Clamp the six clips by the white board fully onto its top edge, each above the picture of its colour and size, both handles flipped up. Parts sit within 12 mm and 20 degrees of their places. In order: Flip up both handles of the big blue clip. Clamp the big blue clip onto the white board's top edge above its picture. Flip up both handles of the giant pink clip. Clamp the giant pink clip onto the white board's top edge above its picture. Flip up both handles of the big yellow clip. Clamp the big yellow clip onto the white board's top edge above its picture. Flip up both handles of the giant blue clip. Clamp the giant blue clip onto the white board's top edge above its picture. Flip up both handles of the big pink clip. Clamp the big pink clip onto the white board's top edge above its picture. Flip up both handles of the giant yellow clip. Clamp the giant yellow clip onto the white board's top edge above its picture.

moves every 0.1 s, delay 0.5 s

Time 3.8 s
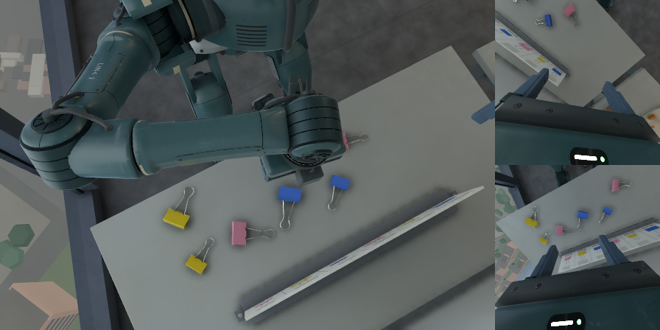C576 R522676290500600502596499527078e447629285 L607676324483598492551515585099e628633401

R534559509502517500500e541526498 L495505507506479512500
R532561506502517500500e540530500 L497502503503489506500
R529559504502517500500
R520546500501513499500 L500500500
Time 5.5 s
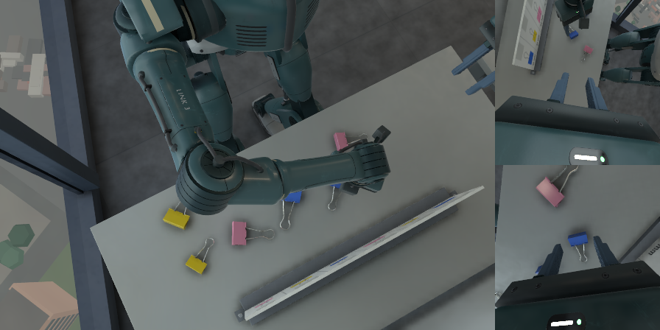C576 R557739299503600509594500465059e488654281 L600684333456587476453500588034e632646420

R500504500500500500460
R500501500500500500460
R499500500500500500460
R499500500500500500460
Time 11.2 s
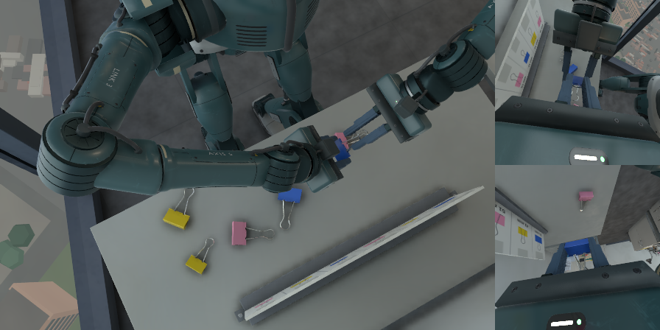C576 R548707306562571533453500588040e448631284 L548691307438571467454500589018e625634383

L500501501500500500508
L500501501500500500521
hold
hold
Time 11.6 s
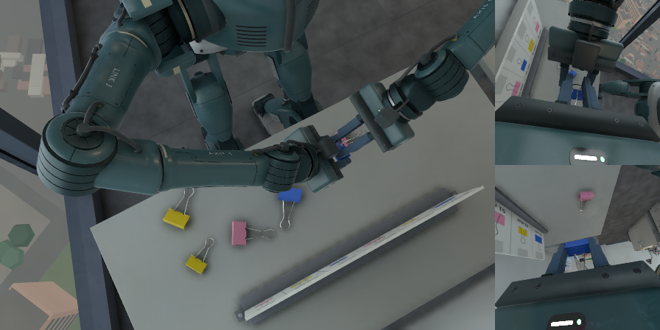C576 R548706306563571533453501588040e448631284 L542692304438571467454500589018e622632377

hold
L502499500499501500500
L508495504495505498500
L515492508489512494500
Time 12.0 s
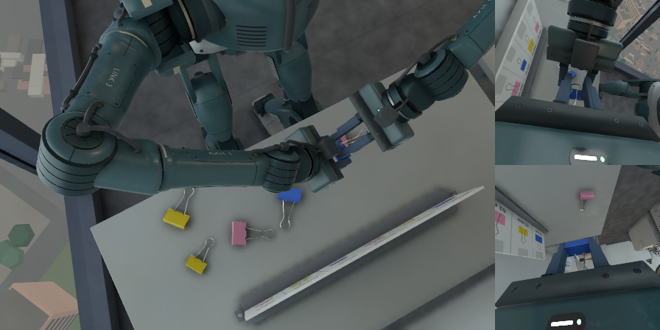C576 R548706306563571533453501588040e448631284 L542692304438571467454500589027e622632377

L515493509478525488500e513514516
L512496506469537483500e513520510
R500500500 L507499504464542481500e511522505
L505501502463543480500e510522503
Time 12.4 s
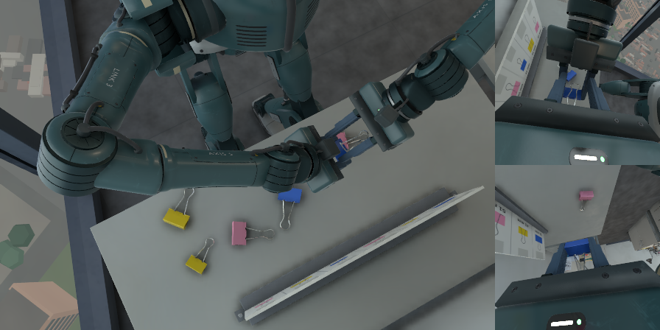C576 R548706306563571533453500588040e448631284 L542692304438571467454500589039e622633378

L503503502464541481500e508520501
L504505502466539482500
L507510504474530486500
L510515505482520490500
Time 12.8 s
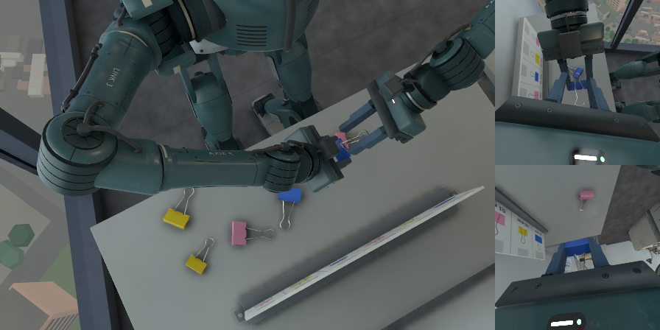C576 R548706306563571533453500588040e448631284 L548690307438571467487532594039e627638383

L507518504491510495500
L502519501
L495519497
L489518494
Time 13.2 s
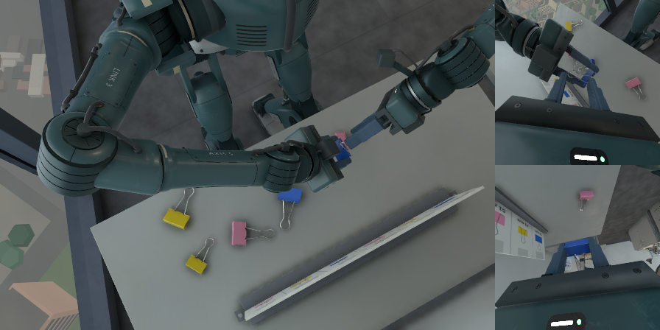C576 R548706306563571533453500588040e448630284 L550691308437571467548568555039e631647384

L485518492e494499481
L484518492500500500500e493498480
L485516492
L488513494
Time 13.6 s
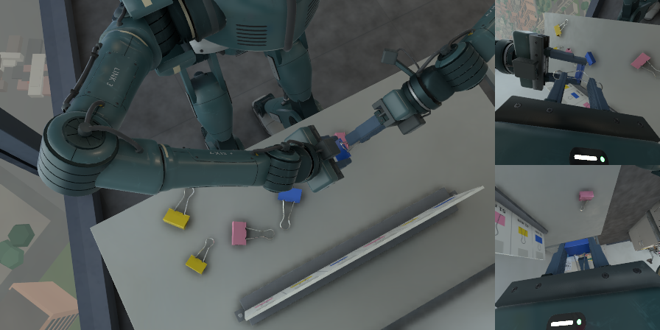C576 R548706306562571533453500588040e448630284 L553698309438571467563571533039e633653386

L493507496
L499501500
L510490505
L520479510
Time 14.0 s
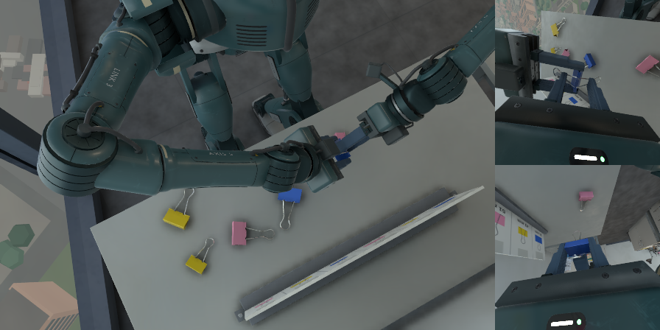C576 R548707306562571533453500588040e448631284 L547705307438571467563571533039e631654379

L522475512
R500500500499499500500 L520477511500500500508
R500500500494493497500 L513485507
R500500500488486493500 L508491504501501500507
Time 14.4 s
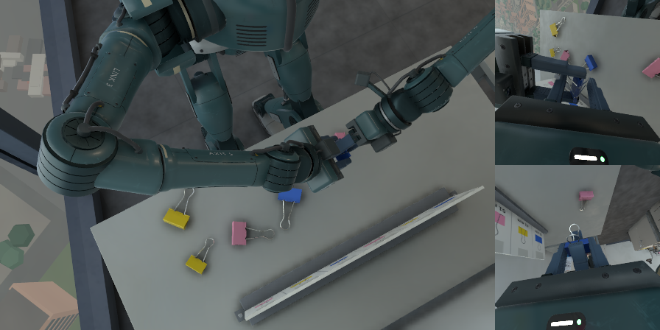C576 R548706306563571533453500588040e448630284 L544708305437571467563571533039e629654375

R500500500479475488500 L503497501503504501500
R500500500471467484500 L501499500506506502504
R500500499466461481500 L499501500508508503500
R500500500464459480500 L499501500508508504504e496503485
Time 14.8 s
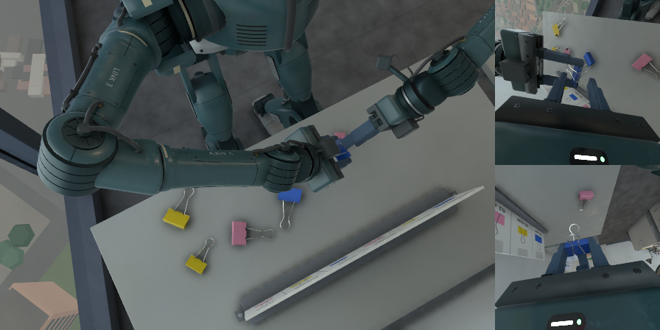C576 R548706306562571533453501588040e448631284 L552700309438571467563571533044e633654386

R499501500463458480500 L499500500507508504500
R500500501462457479500 L500500500507508504504
R500500500462457479500 L500500500507508504500
R500500500463457479500 L500500500507508504505
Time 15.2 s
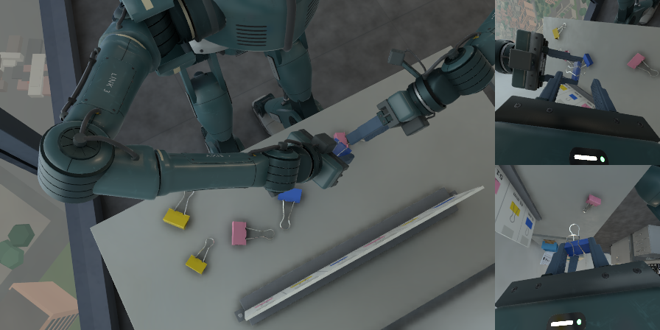C576 R548706306562571533430532564040e446635282 L554697310435571473563570533055e633655386

R500500500463457480500e496518496 L500500500507508504500
R500500500463458479500 L500500500507508504500
R500500500463458479500 L500500500504505503500
R500500500463458480500 L498501499501501501496
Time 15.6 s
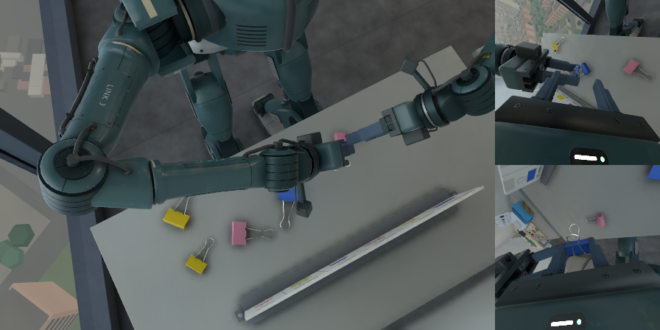C576 R548706306562571533428568490040e443644279 L554697310429569488563570533063e632656381

R500499501464458480500e498513498 L491508499500500500500
R500500500468463482500 L485514498
R500500499480477488500 L486513498
R500500500492491495500 L492508499500500500475
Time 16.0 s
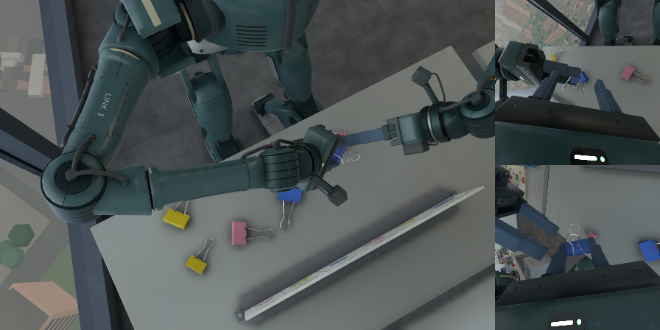C576 R548706306563571533477557421040e441652277 L554697310424565504563570533068e630659374

L497503500
hold
R500500500500500500500
hold
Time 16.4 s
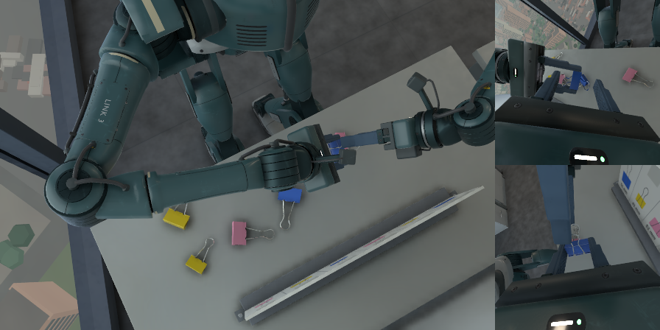C576 R548706306563571533539508408040e440659276 L551700310424565506563571533064e629661372

L500500500
hold
L500500500500500500490
hold
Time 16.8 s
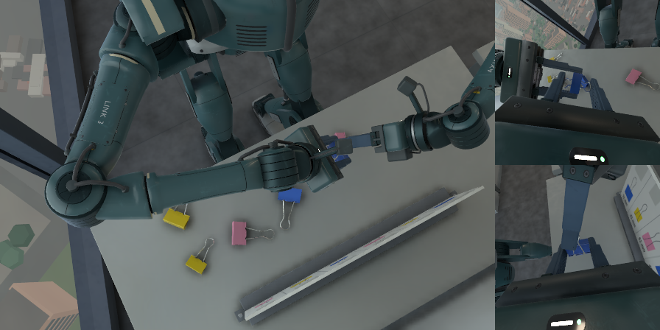C576 R548706306563570533546500411040e440659276 L549702310424564506563571533045e628661370

hold
L499500500500500500495
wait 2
R501500500500500500519 L499500500500500500490
hold
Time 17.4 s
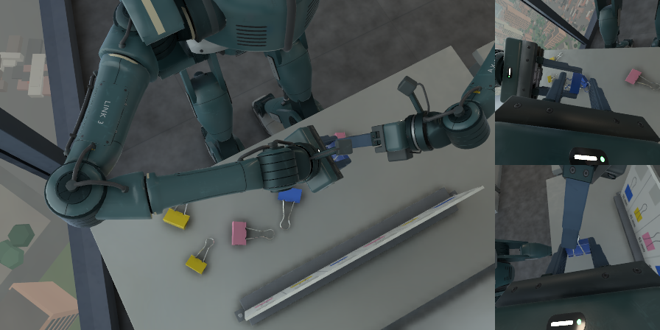C576 R548706306563570533546500411040e440659276 L549702310424564506563571533042e628661370

L499501500500500500490
L500501500500500500490
L501500500500500500490
L501499500500500500490
R495494498 L504495502500500500490
R486484493 L510488505500500500490
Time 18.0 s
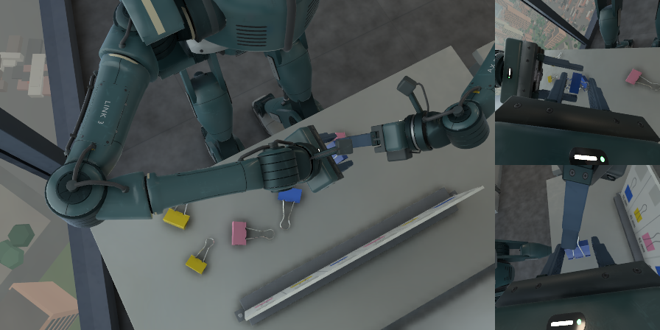C576 R548706306563570533546500411056e440660276 L549702310424564506562571533036e628661370

R478481489500500502503 L513483503502497499490e503488510
R475488486499502506500 L511485494505493497490
R468502480499505513505 L505489479510486493490
R455515470498508521500e481489509 L498491464517477490490
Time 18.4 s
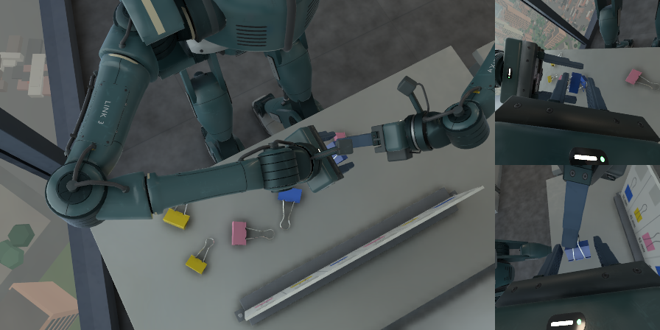C576 R548706306563570533546500411059e440660276 L549702310424564506562571533031e628661370

R447525463497510525500e482490509 L493493455520470488490
R445532461495512527500e487494507 L490496451520466488500
R448538463494512527504e492498504 L490500451518465489500
R450541463493513527500e498499501 L490501450517463490500
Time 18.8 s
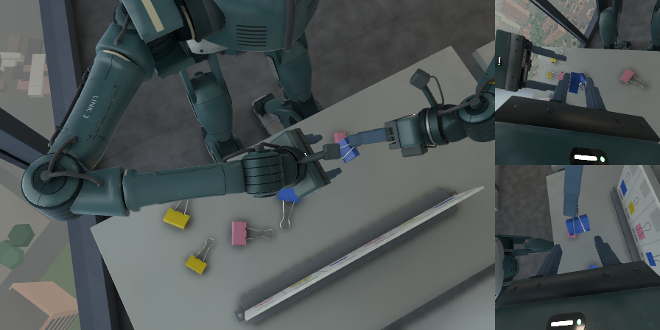C576 R539700301559574531544502410065e432658279 L554696309425567504562567541029e629657373

R454545465492514525500e504501498 L491503451515463492500
R459551467490514525500e511503494 L492505451513462493500
R470548474490512522500 L495509450511461494500
R483537483492509517500 L499512450509460495500
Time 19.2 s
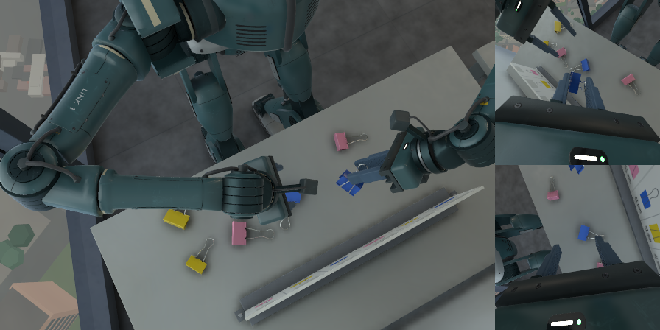C576 R517712286533592520528511404069e425655282 L550694290438578495545540580029e620646361

R494521492495505509500 L503514459506465497500
R498509497498502504500 L505512473504474498500
L505508485502484499500
L502504494
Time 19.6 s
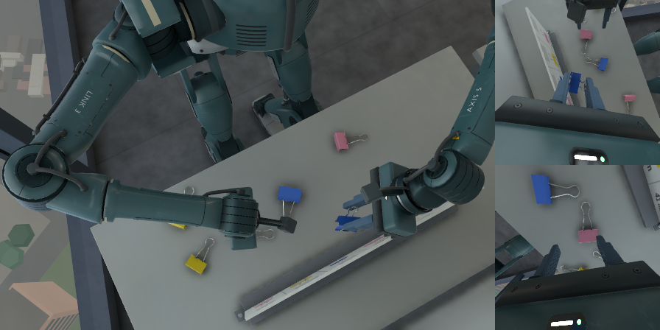C576 R499731272501600506505506400069e426655282 L547695270453587484499517599028e603637348

L501502499
L500501500500500500500
hold
R500505500 L500501500
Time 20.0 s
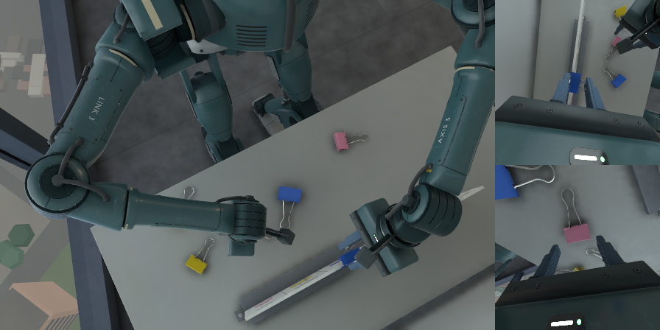C576 R496739269489599500498500400069e432657279 L548700255467591475457509590028e588638340

R499515499 L499503501
R499523499 L498506501
R499525500 L499510500
R500520500 L500514500
R500513500 L500516500
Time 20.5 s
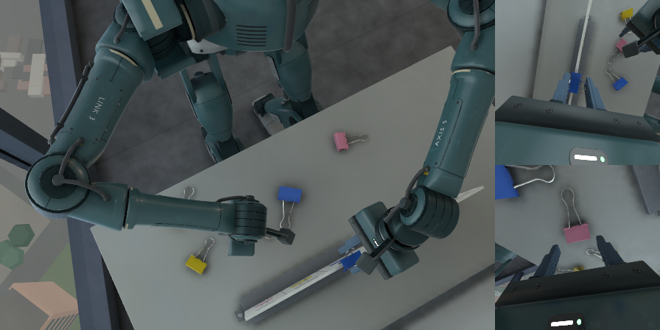C576 R496739269489599500498500400069e432657279 L548701254468591474454509588028e587638339

R500507500 L500516499
L500514498
L501510499
L501506500
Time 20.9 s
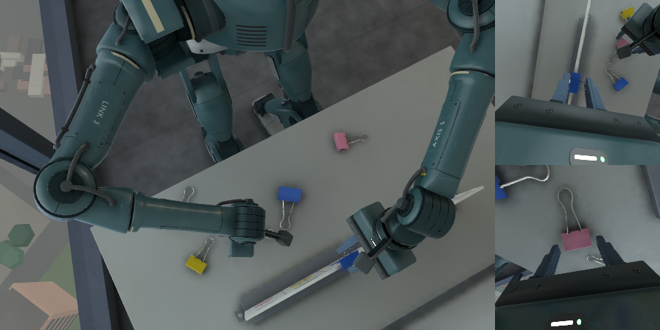C576 R495747269489599500498500400069e434661278 L548704254468591474454509588028e587639339

R500500500500500500460 L501505501501500500527
R500500500500500500460
R500500500500500500460
R500500500500500500460 L499499500
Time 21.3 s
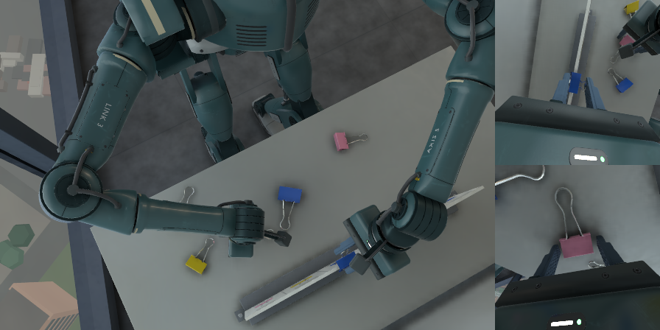C576 R495750269489599500498500400069e434662277 L548710254468591474454509588028e588642337

R501500500500500500460 Le497497500
R501500500500500500490
R501495502501499499490 L502496501
R503484505502498496490 L504490503
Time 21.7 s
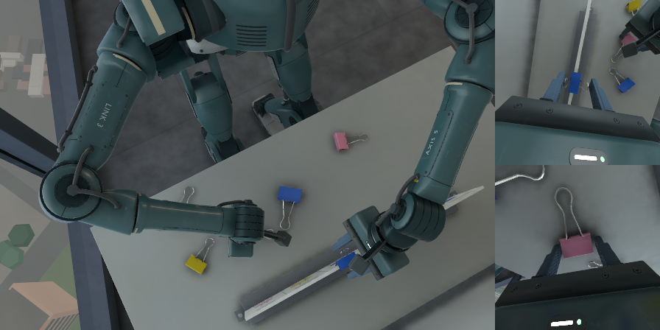C576 R495750269489599500498500400058e434662277 L548712254468591474454509588052e588643337

R511471512504495491500e486489506 L504483508500500501500
R523460521507492485500e485487507 L502479516499500502500
R533455527508489481500 L504476529499500505500
R539457530508488480500 L509472545498500508500
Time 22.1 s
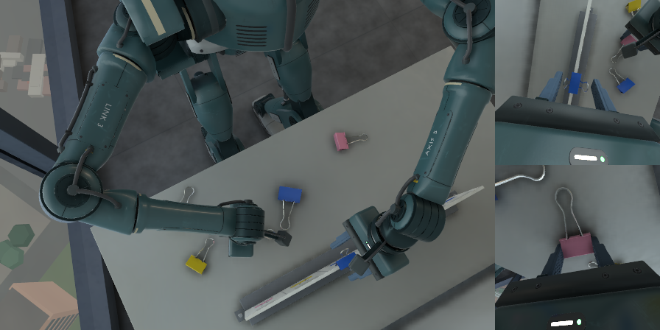C576 R496750269489599500498500400050e434662277 L548711254468591474454509588055e587642337

R543460532507489480500 L514469557498500510495
R546462532507489479500 L517471562498500511500
R547464533506489478500e508498497 L519474562498501511492e545490563
R548467532505490478500 L520478563498501511500
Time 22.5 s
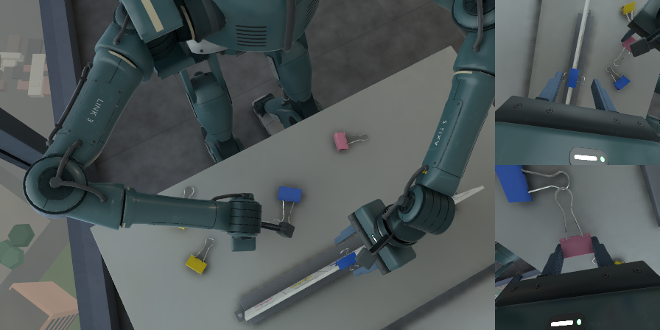C576 R500740274502600505505505400050e429659279 L549705257466590474454508588055e590637341

R549469532504490478500 L520481564498501511495
R550472532503491478500 L519485565498501511500
R545479528503492480500 L512492555498501509500
R533489521502494485500e517505495 L502502536499501507500
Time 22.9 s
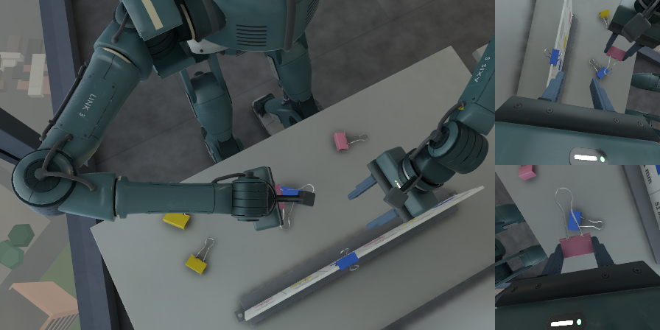C576 R518722286528594517524510404050e429657280 L554693279455584471453506588050e608628361

R518497510501497491500e508505497 L497507516500501504500
R506499503e502503499
R501500501500500499500e500501500 L500501501501500500497
hold
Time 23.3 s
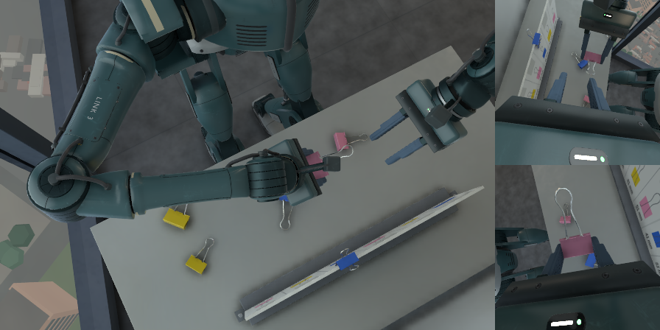C576 R539709300553580528541505409050e435658278 L562685305443575467453502588040e625630389

hold
hold
hold
L490508495e497494490
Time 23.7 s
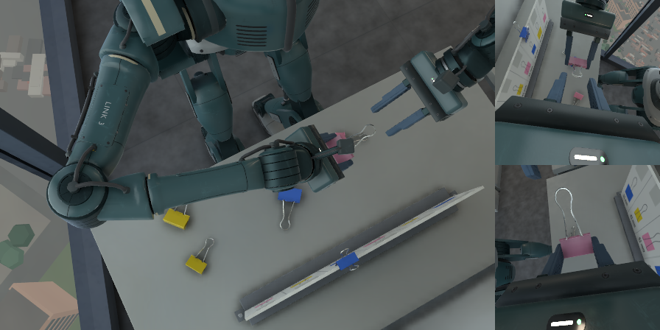C576 R548706306562571533547500412050e440660276 L562686315437571467454501589040e629636399

L482515490e495492480
L482514491e495494480
L489509495e497497488
R500500500 L495504498
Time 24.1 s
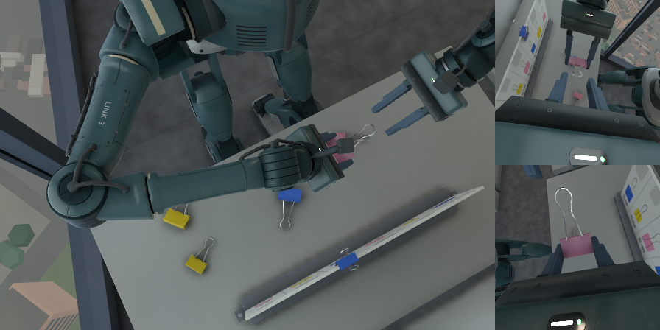C576 R548706306562571533547500412050e440660276 L562686315438571467453500588037e629636399

hold
hold
L500500500500500500484
hold
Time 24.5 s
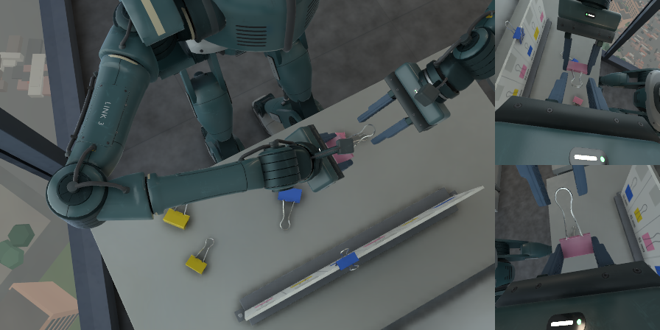C576 R548706306562571533547500412050e440660276 L556690312438571468454500589037e628634393

hold
hold
L499499500
L496496498
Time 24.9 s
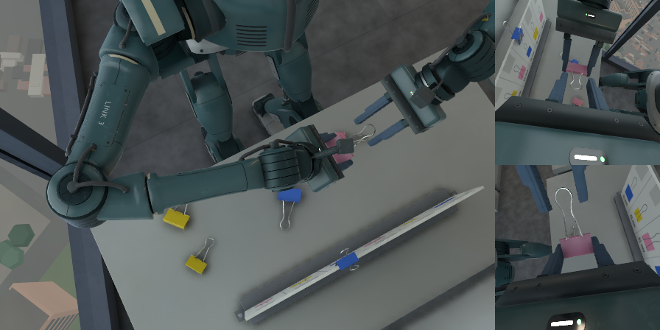C576 R548706306562571533547500412050e440660276 L556691311438571467453500589037e627633391

L490492496
L482490491
L476491488
L474496486
L476501488
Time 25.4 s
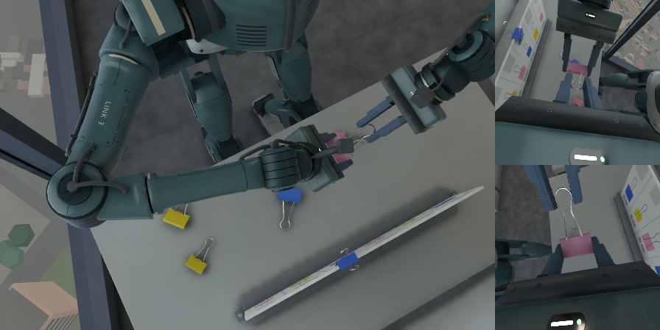C576 R548706306562571533547500412050e440660276 L556691311438571467453500588023e627633391

L485503493
hold
hold
hold
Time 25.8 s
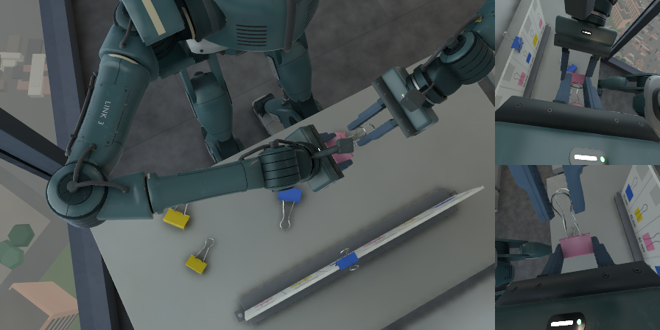C576 R548706306562571533547500412050e440660276 L549687308438571467453500589023e624629386

L500501500500500500524
hold
hold
hold
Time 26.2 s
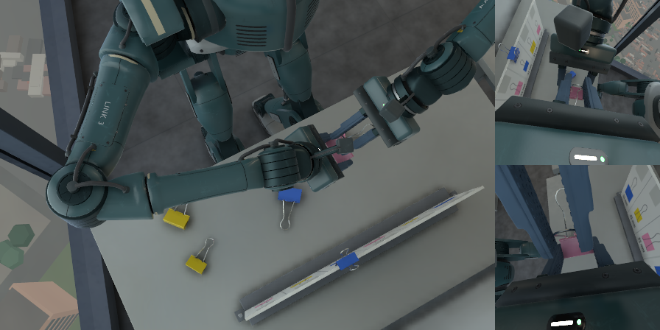C576 R548706306562571533547499412050e440660276 L543688304438571467453500588022e620627380

hold
hold
L504498502497503499500
L510494505493508497500
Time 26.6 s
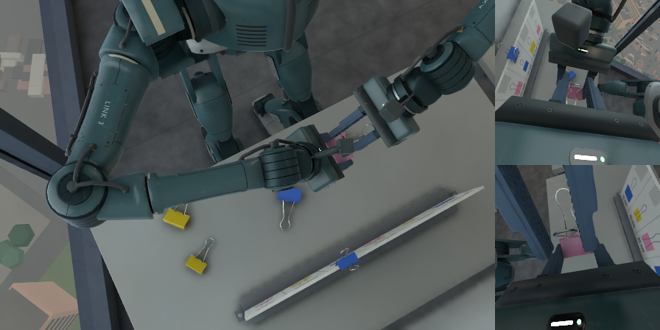C576 R548706306562571533547500411050e440660276 L543688304438571467453500588035e620627380

L514492508484519492500e512511515
L514494508473531485500
L511498506465540481500
L507501504463543480500
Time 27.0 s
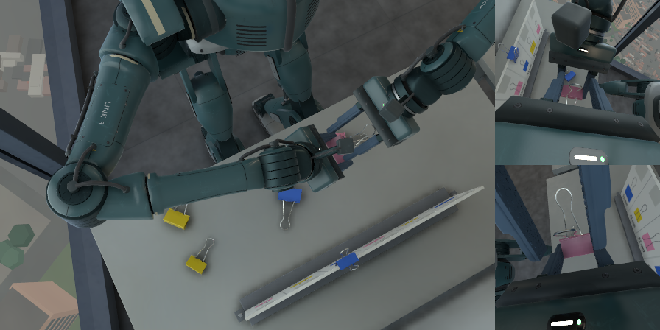C576 R548706306562571533547500411050e440660276 L543688304438571467453500588046e620627380

L505503503463543480500e510522502
L504504503465541481500e508518502
L506508504469535484500
L510513505478525489500
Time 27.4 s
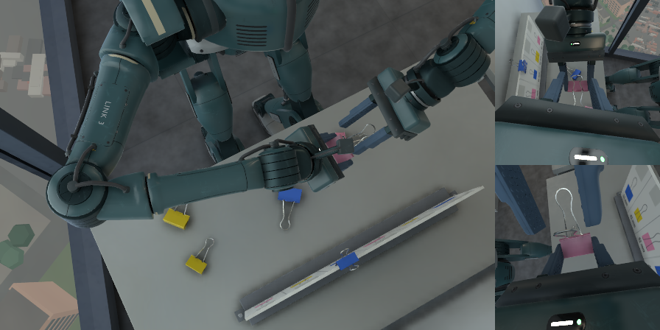C576 R548706306562571533547500411050e440660276 L547685307437571467479525594046e625632385

L510519505487515493500
L505522503
L498523499
L490523494500500500500
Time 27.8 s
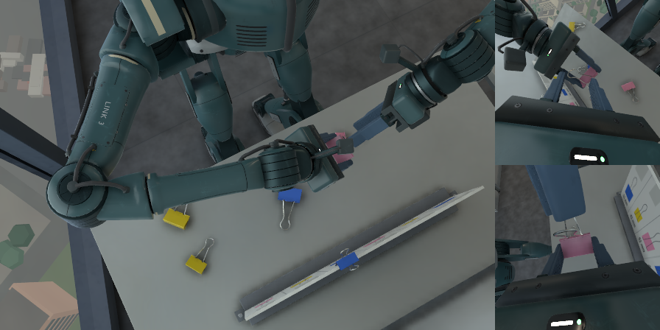C576 R548706306562571533547500411050e440660276 L550686309438571467543566561046e629642386

L484523491e494499479
L481523490
L481521490
L484518492
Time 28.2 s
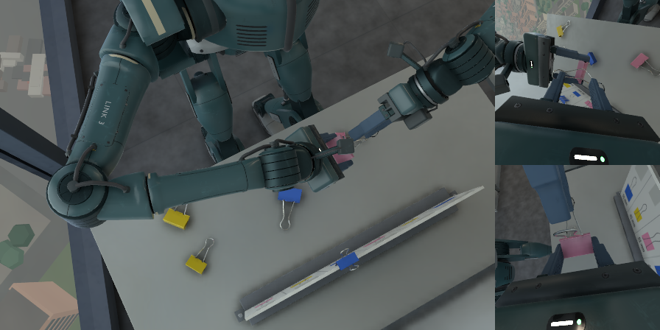C576 R548706306562571533546500411050e440660276 L554693310437571467562571533046e632649388

L489512494
L495506498
L504495503
L517481509
